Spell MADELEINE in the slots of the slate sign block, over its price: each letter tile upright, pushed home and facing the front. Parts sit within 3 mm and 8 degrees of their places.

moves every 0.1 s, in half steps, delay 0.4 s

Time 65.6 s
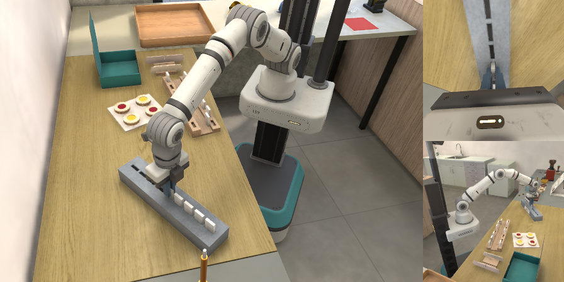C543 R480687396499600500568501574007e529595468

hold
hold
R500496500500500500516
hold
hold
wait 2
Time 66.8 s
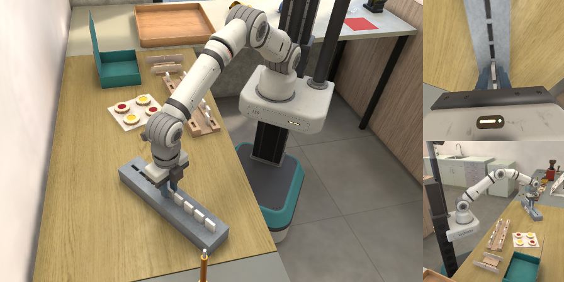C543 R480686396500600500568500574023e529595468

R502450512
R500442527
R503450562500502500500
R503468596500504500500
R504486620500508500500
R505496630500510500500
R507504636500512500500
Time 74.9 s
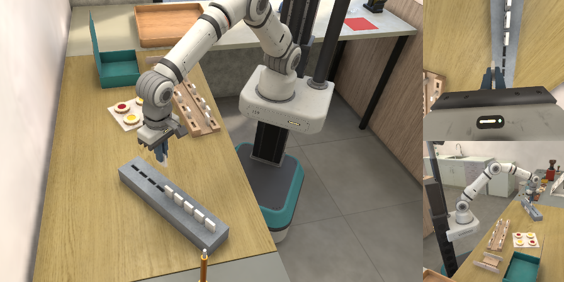C543 R473670410501600500436500423007e529584480

R500508500
hold
hold
hold
R500508500
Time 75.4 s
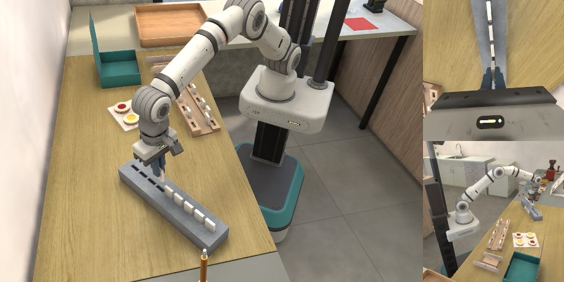C543 R472674402500600500433500426007e527590474

R498518501500502500500
R499528503
R499532503
R501532502
R500528500
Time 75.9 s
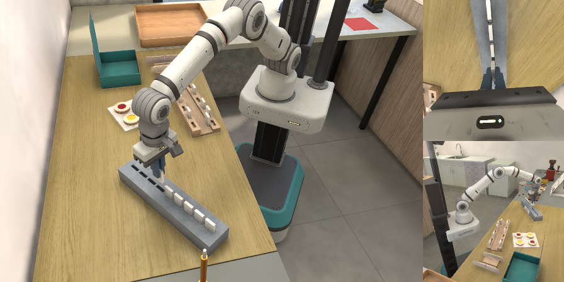C543 R472675402500600500433500426007e527591473

R500524500
R500518500
R500516500
R500514500
R500520500
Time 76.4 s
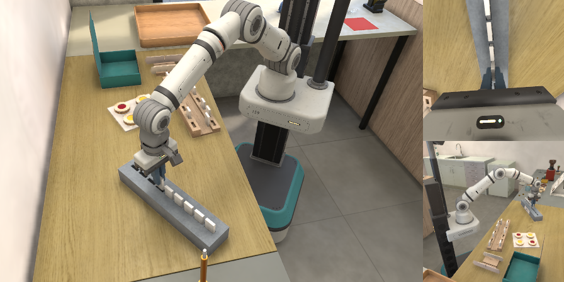C543 R472683402501600500433500426007e526593472

R500524500
R500526500
R500528500
R500528500
R500526500
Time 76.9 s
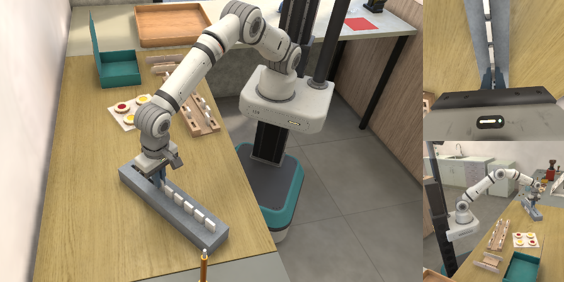C543 R472685402500600500433500426007e525594472

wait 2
R500514500
R500504500
R500500500
R500496500
hold
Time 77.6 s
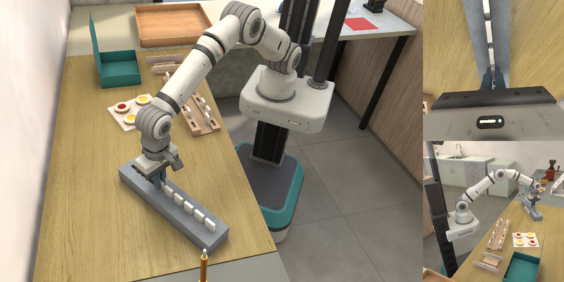C543 R472687402500600499433499426007e525595471

hold
R500494500500500500516
hold
hold
R501498502
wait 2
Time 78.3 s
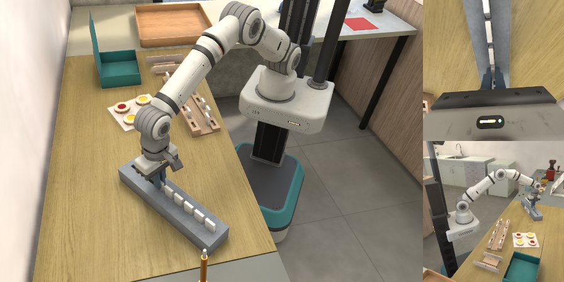C543 R472687402501600500433500426007e525595471

hold
hold
R500486500
R501470502
R504448511
R507440529
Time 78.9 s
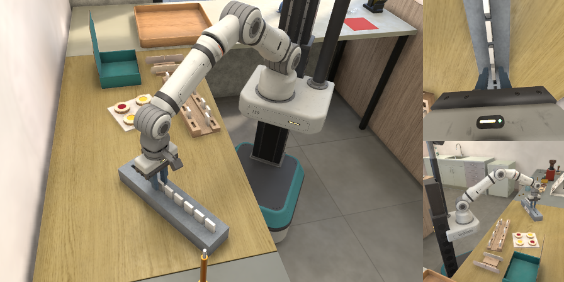C543 R472686402500600500433500426023e525594471

R516450564500504500500
R526470597500508500500
R531488620500514500500
R534498630500516500500
R534504636500518500500
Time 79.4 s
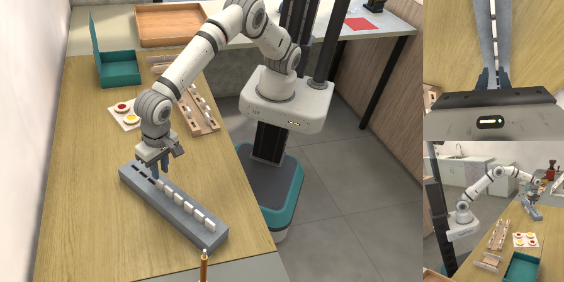C543 R473676406500600500432500426023e527589475

R536504635500518500500
R536504635502518499500
R535504634502518499500
R533504634502518499500
R534504636502518499500
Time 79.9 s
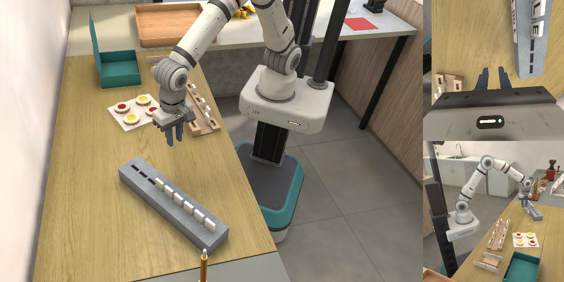C543 R481674438500600499423499436023e536570494

R534504636502518499500
R535504634500518500500
R535504632500516500500
R534506628502516499500
R527510613502512499500
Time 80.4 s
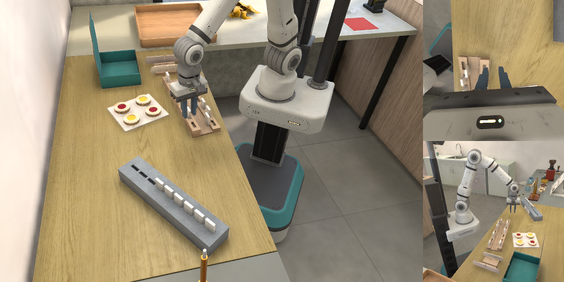C543 R491675473500600499414500449023e547559514

R523516593502508499500
R514524567
R509530543
R503528522
R500520508
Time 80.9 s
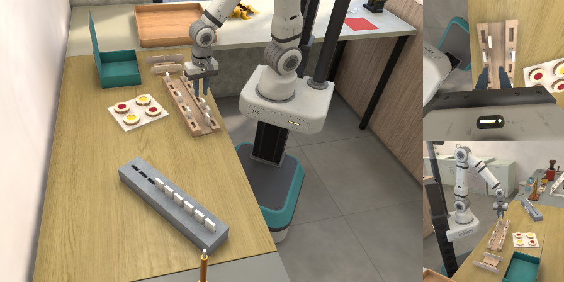C543 R499677504500600499408499461023e560554529

R501512502
R500508500
hold
hold
hold
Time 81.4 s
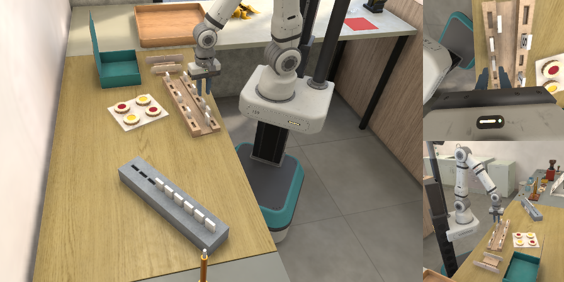C543 R501683512500600499408500461023e559554531

R497514499
R497528497
R497542497
R499546498
R500536500
R500522500
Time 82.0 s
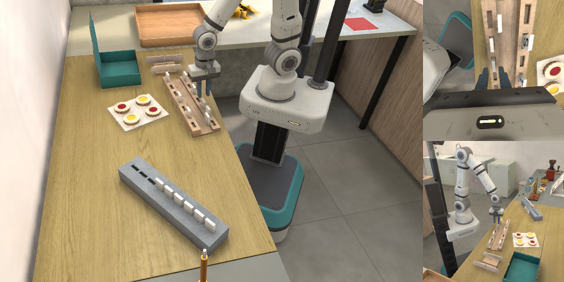C543 R501686512500600500408500461023e557554530

hold
hold
R500500500
R500500500500500500477
hold
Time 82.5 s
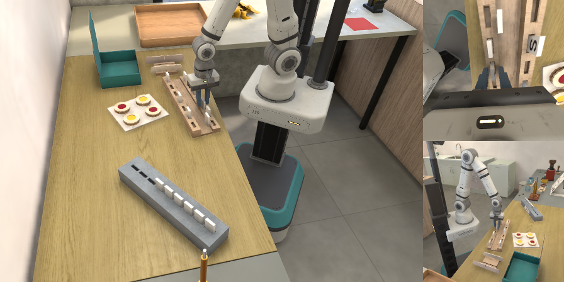C543 R501695512500600500408500461023e547557527

R500500500
hold
hold
hold
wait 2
R500486500
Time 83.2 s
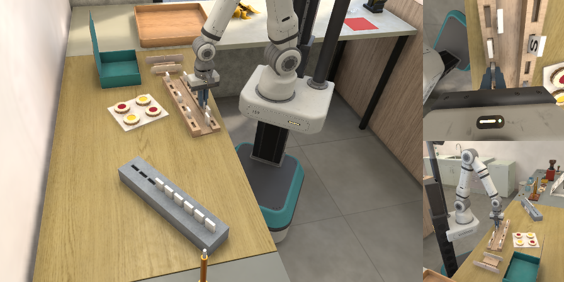C543 R501695512500600500408500461008e547557527

R500470500
R500444500
R499426498
R496410489
R492408473502498499500
R480428441502494499500
R469454413500490500500
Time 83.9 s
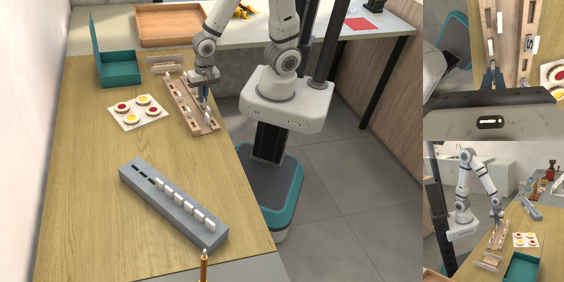C543 R501689512500600500408500461007e553555529

R459482389500486500500
R458496379500484500500
R456502373498482501500
R456502373497482499500
R456504373497482499500
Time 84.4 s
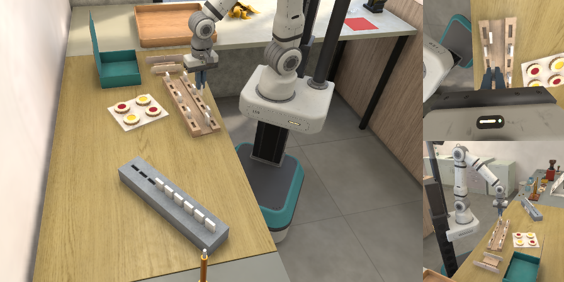C543 R497670501500600501409500458007e564553531

R456504371498482501500
R456504371498482501500
R456502373498484501500
R454504374498484501500
R456504373500482500500
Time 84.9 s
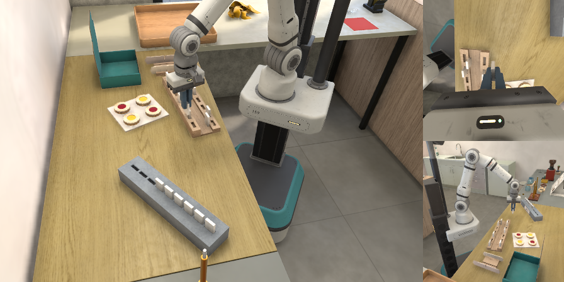C543 R486669469500600501417501445007e548558515

R458504377500482500500
R459504383498484501500
R464504398498490501500
R469506415498494501500
R476512436498496501500
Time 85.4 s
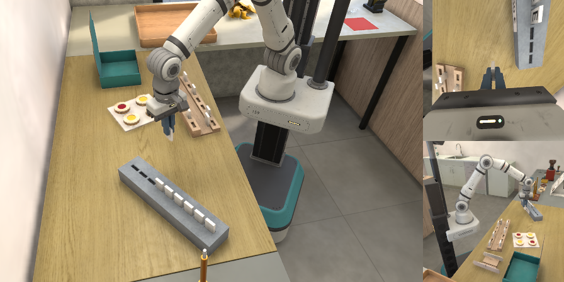C543 R475669437500600501426501433007e534570495

R484514455
R492514473
R496514489
R497510499
R499506503
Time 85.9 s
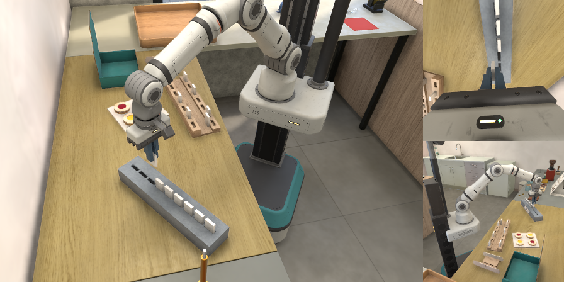C543 R466671412500600501433501426007e525586479

R501502502
hold
hold
hold
R500508500
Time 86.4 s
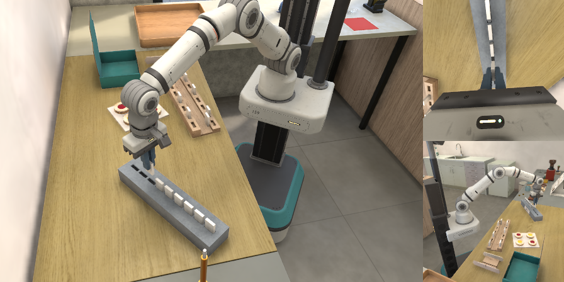C543 R465674409500600500433500426007e523590477

R500518500
R502530499
R502532499
R500530500
R500528500
R501524502
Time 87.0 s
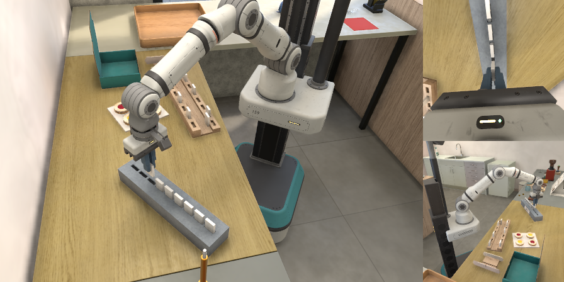C543 R465677409500600500433500426007e523591476

R500520500
R500516500
R500516500
R500518500
R500522500
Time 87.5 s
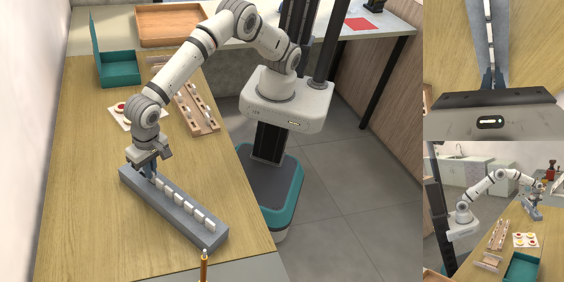C543 R465684409500600500433500426007e522593475

R500522500
R500522500
R500524500
R500526500
hold
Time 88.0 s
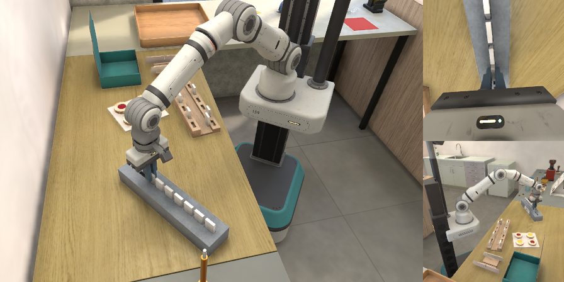C543 R465687409500600500433500426007e522594474

hold
R500516500
R500506500
R500500500
R500498500
R500496500
hold
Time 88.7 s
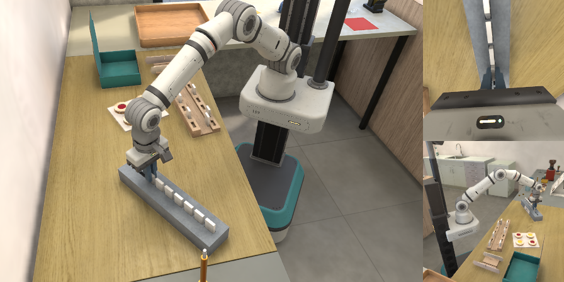C543 R465687409500600499433499426007e521594474

hold
R500496500501500502516
hold
hold
hold
hold
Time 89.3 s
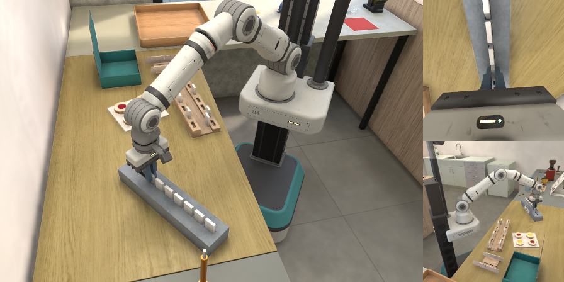C543 R465687409500600500433500426007e522594474

hold
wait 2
R500488500
R501472502
R505450509
R511440522
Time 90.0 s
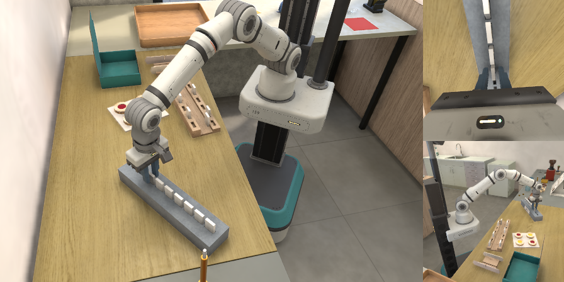C543 R465686409499600500433500426023e522594474

R524450549500504500500
R539468578499510498500
R550486602499516498500
R556496612500520500500
R558504618500520500500
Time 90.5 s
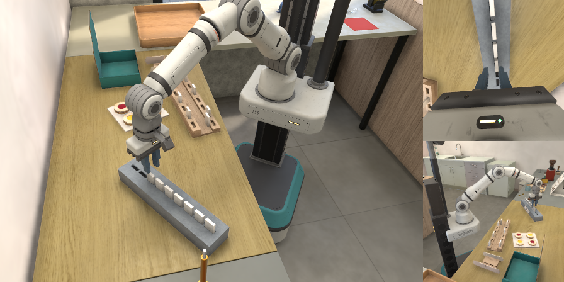C543 R467676412499600500433500426023e524589477

R558504620502520499500
R558504620502522499500
R558506618502522499500
R558506618499522498500
R558506618499520498500
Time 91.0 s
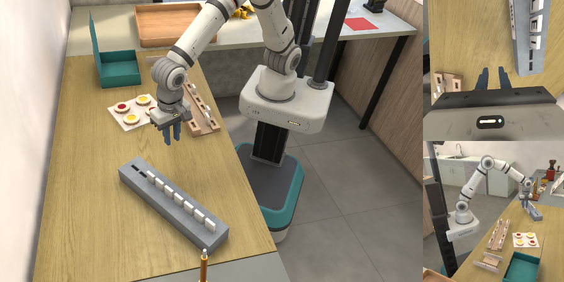C543 R480674439499600499422499437023e535570495

R557504614502520499500
R554506607502518499500
R545512591502512499500
R536520575502508499500
R524528551
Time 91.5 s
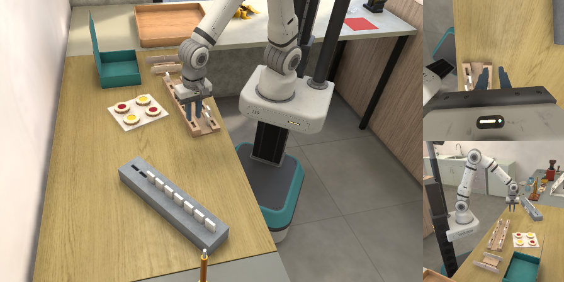C543 R495676469500600499412499453023e549558514

R516530531
R506526513
R501518504
R500510500
R500504500
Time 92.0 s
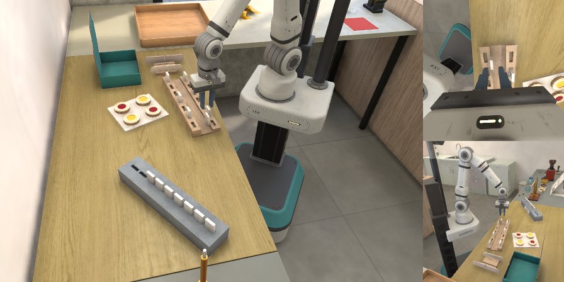C543 R505680489500600500408500461023e558554524

R500502500
hold
hold
hold
R500514500
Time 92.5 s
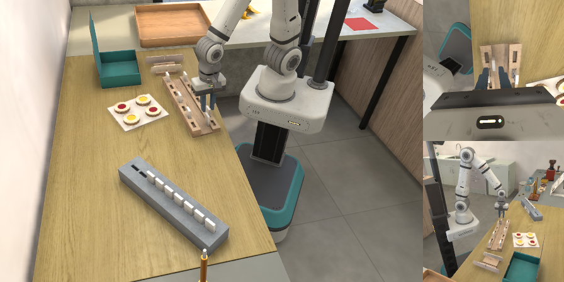C543 R505684489500600500408500461023e556555523

R499528498498502501500
R499542498
R499544498
R500536500
R500522500
hold
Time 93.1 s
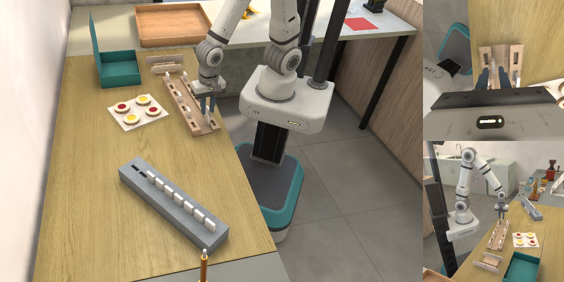C543 R505688489500600499408500462023e554556522

R500502500
hold
R500500500500500500477
hold
hold
